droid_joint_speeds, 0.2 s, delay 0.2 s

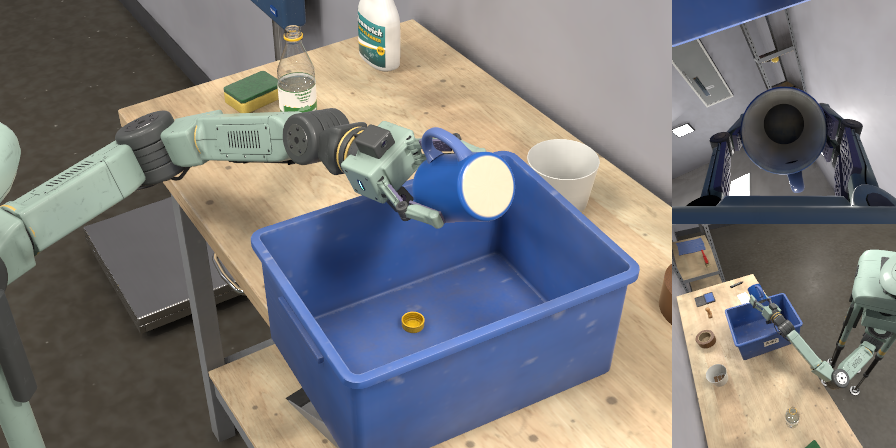R joints 21 91 66 95 70 15 -145, 303 -676 1199, -52 -84 16, 83 -45 31, 78. Torso joints 578. Camera -632 -826 1907, 74 24 -62, 27 -96 -4

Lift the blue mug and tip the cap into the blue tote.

[0.00, 0.00, 0.00, 0.00, 0.00, 0.00, 0.00, 0.43, 0.000]
